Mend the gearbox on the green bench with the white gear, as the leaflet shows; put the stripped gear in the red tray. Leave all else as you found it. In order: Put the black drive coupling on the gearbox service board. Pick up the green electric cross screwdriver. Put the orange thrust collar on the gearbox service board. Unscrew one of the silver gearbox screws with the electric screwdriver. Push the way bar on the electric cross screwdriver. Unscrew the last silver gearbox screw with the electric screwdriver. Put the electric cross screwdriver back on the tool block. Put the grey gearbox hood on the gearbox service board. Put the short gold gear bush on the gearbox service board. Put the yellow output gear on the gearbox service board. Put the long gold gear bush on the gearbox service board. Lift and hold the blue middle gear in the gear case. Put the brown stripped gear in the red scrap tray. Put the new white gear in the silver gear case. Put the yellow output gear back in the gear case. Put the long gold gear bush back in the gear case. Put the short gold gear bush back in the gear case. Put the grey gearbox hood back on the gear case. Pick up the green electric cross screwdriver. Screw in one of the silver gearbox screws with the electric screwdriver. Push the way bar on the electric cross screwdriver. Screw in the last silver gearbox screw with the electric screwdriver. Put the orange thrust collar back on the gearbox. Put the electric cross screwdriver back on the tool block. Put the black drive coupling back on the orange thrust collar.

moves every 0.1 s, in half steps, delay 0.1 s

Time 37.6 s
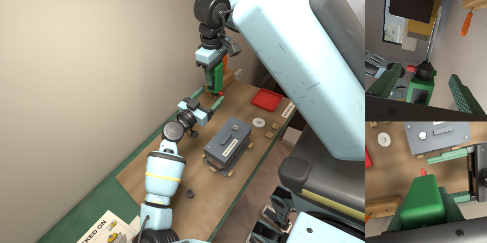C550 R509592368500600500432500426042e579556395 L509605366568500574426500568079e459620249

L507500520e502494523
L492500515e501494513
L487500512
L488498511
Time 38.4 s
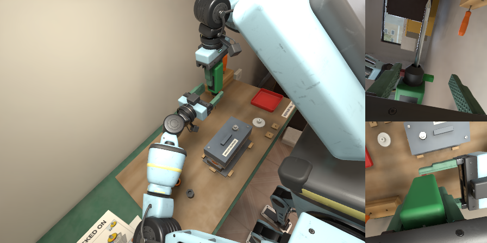C550 R509592368500600500432500426042e579556395 L509605372568500574426500568079e460620256

L483500472
L469500450499500501500
L459504434496500504530e487490431
L460508431488500511500e480464430
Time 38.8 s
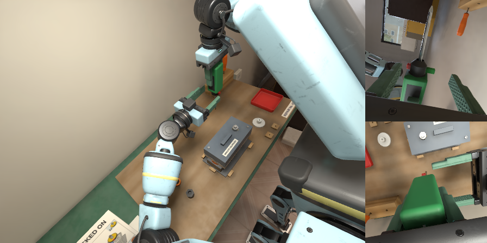C550 R509592368500600500432500426042e579556395 L504606364567501574426500567081e459620249

L464514436479502519500e478442437
L465518440473502524500
L465518440472500525500
L466518439472500525500
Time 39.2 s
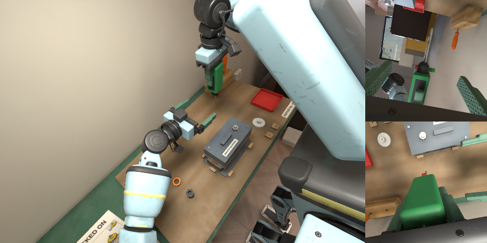C550 R509592368500600500432500426042e579556395 L495609350566523572426500568109e455609235

L465518437472500525500
L463518439473500524500
L463518439473500524500e501454462
L465518437472500525500
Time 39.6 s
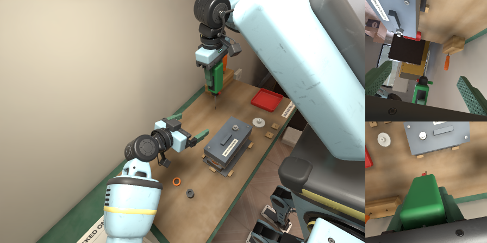C550 R509592368500600500432500426042e579556395 L487613336559548565426500567109e454599225

L464516436472500525500
L464516436473502524500
R500498497 L461516436472502525500
R497500484 L462516437472500525500
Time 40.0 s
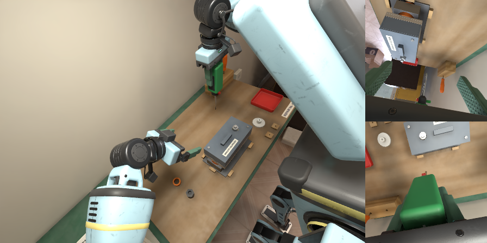C550 R509592368500600500432500426042e579556395 L480616324550568554426500568109e455592218

R492500467 L464516436473500524500e507476478
R483502437 L461514433473500524500e507476481
R478504410 L459514434472500525500e507480483
R474508394 L461514433472500525500
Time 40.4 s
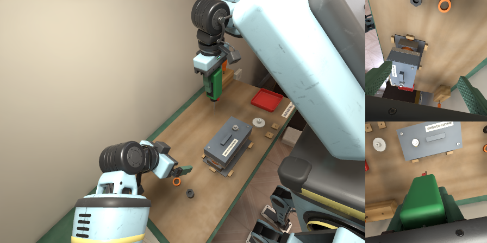C550 R507593358500600500432500426042e575556392 L471620308533587536426500568109e457587213

R473506392 L461512433472500525500
R474514400 L462516434470500524500
R476512408 L461512436473500524500
R485516436 L462510437475500523500
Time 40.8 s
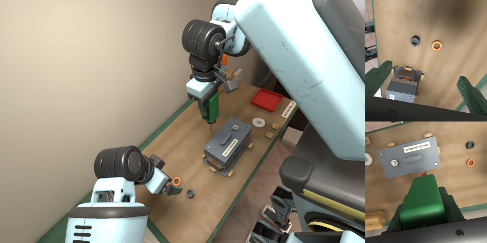C550 R501595335500600500432500426042e564554381 L462623294516597516426500568109e458585209

R492518464 L465508443476500521500
R498512489 L477506459481500517500
L487504477488500511500
L492502488
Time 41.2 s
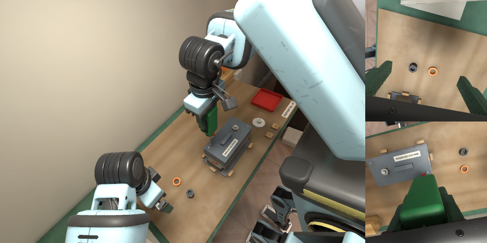C550 R499598328500600500432500426042e559555375 L455625283501600501426500568109e459584206

R500498500
hold
hold
R491494505
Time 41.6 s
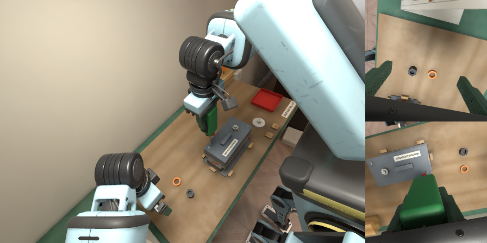C550 R499598328500600500432500426042e559555375 L455625282500600500426500567109e459584206

R487490509
R490492507500502500500
hold
hold
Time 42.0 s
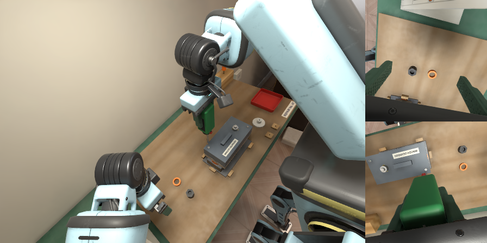C550 R497597330500600500432500427042e558555375 L455625282501600500426500567109e459584206

hold
R501502499
R503506497
R504510496
R503512497
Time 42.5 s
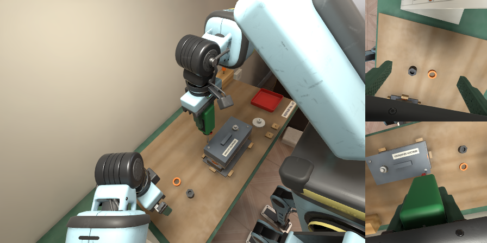C550 R497598329500600500432500427042e558556375 L455625282501600500426500567109e459584206

R501512499
R500512500
R500512500
R500512500
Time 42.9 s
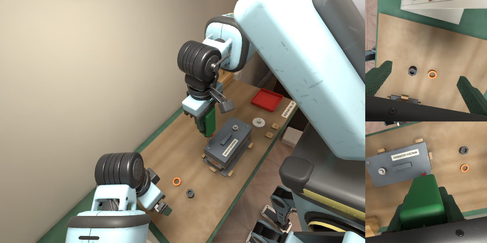C550 R498601329500600500432500427042e558557376 L455625282501600500426500568109e459584206

R501512499
R501512499
R500514500 L500500500
R500516500
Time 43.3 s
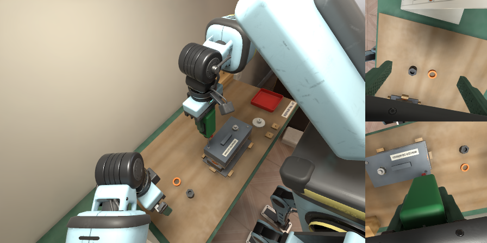C550 R498602329499600501432500427042e558557376 L455625282500600500426500568109e459584206

hold
hold
hold
hold
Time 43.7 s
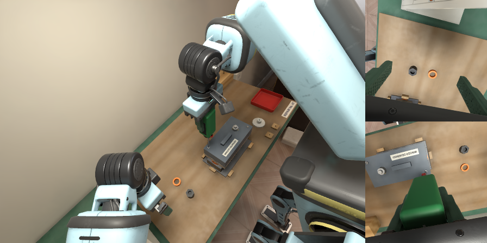C550 R498602329499600500432500427042e558557376 L455625282500600500426500568109e459584206

hold
hold
hold
R500516500
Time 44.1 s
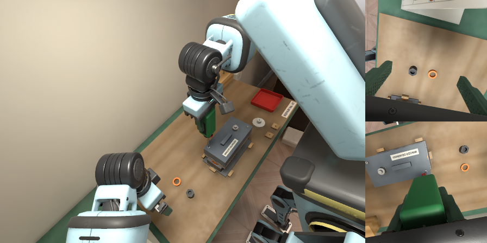C550 R498602329499600500432500427042e558557376 L455625282500600500426500567109e459584206

hold
hold
hold
hold
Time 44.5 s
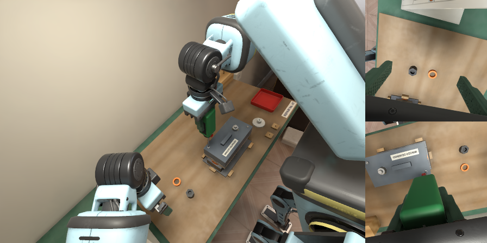C550 R498602329499600500432500427042e558557376 L455625282500600500426500567109e459584206

R500516500
hold
hold
hold
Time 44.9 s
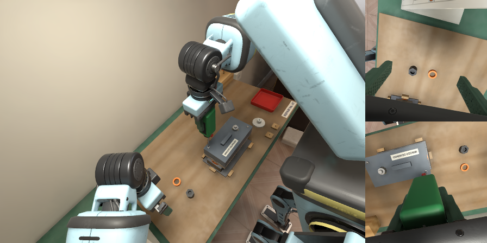C550 R498601329499600500432500427042e558557376 L455625282500600500426500567109e459584206

hold
R500516500
hold
hold
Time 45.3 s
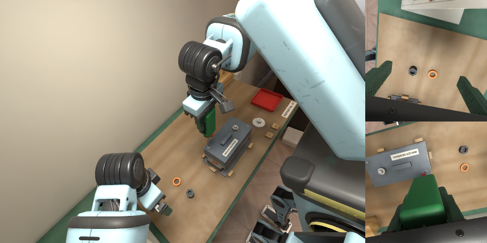C550 R498601329499600500432500427042e558557376 L455625282500600500426500567109e459584206

hold
hold
hold
R500518500
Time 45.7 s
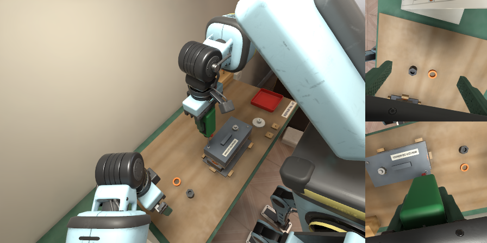C550 R498601329499600500432500427042e558557376 L455625282500600500426500567109e459584206

hold
R500516500
hold
hold
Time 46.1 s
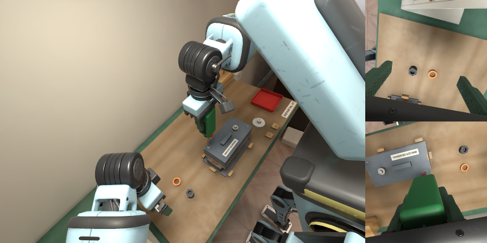C550 R498601329499600500432500427042e558557376 L455625282500600500426500567109e459584206

hold
hold
hold
hold
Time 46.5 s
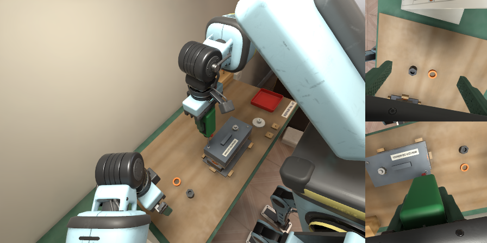C550 R498601329499600500432500427042e558557376 L455625282500600500426500567109e459584206

hold
hold
hold
hold
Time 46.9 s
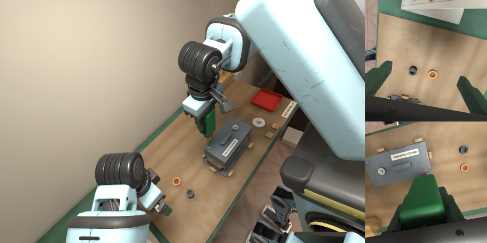C550 R498601329499600500432500427042e558557376 L455625282500600500426500567109e459584206

hold
hold
hold
hold
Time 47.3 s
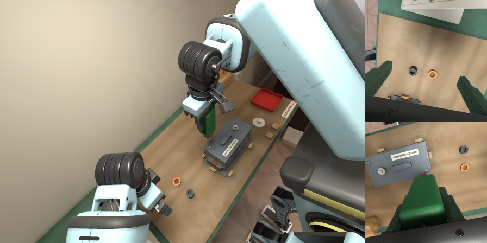C550 R498601329499600500432500427042e558557376 L455625282500600500426500567109e459584206

hold
hold
hold
hold
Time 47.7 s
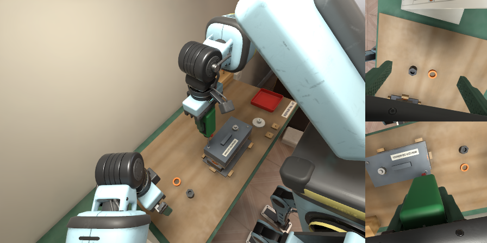C550 R498601329499600500432500427042e558557376 L455625282500600500426500567109e459584206

hold
hold
R500506500
R500496500
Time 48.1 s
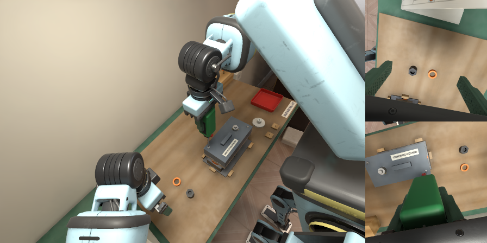C550 R498601329499600500432500427042e558557376 L455625282500600500426500567109e459584206

R500482500
R503470500
R512468505
R525470513
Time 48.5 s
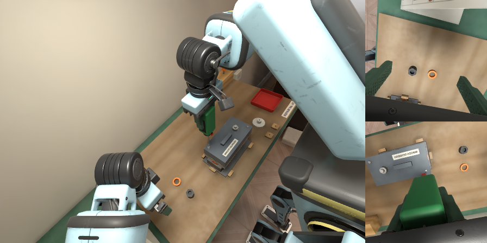C550 R498599329500600500432500427042e558556375 L455625282501600500426500567109e459584206

R550480525499500499500
R572490535
R584494543
R590496543499500499500
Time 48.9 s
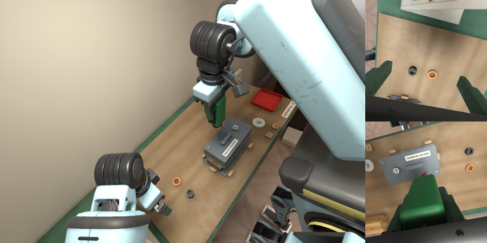C550 R508594334500600500432500427042e566554383 L455625282501600500426500567109e459584206

R591498544e575502559
R588500544e578504554 Le503494500
R583504541e573510548
R571508533497500497500e560512537
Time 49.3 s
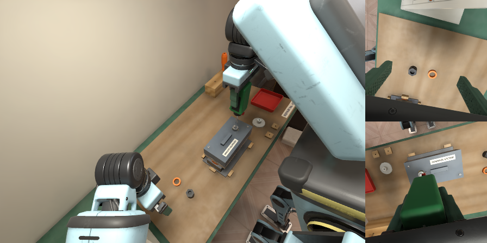C550 R527594344500600499432499427042e582555396 L455625282501600500426500567109e459584206

R546514521e543512526
R524516511
R508510503
hold
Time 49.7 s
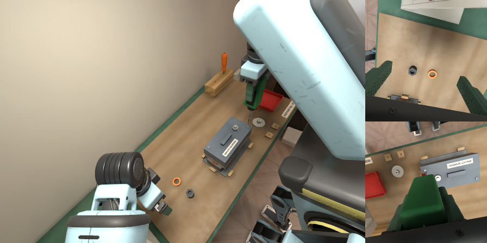C550 R538597349501600498432499427042e592557402 L455625282500600500426500567109e459583205

hold
hold
R500500500
R497504503
R497510506
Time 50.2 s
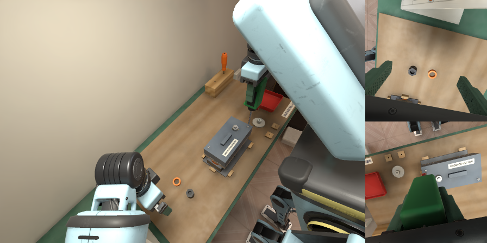C550 R538597349501600498432499427042e592558402 L455625282500600500426500567109e459583205

R498512504
R500512500
R501512499
R500512500
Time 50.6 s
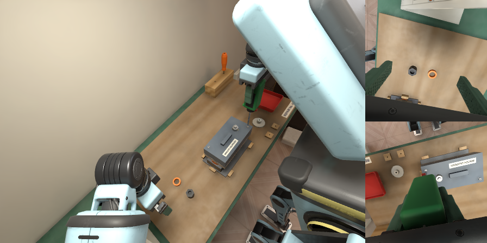C550 R538600350501600498432499427042e592559403 L455625282500600500426500567109e459583205

R500512500
R500512500
R500514500
R500516500
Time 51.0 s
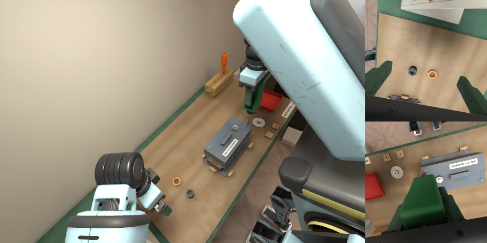C550 R538602349501600498432499427042e591560403 L455624282500600500426500567109e459583205

hold
R500514500
hold
hold
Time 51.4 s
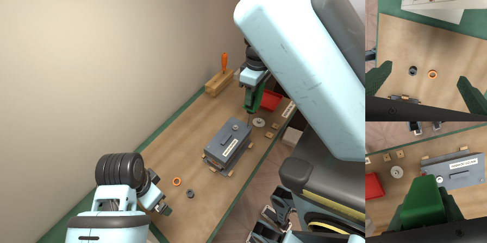C550 R538602349501600498432500427042e591560403 L455625282500600500426500567109e459583205

hold
hold
hold
hold
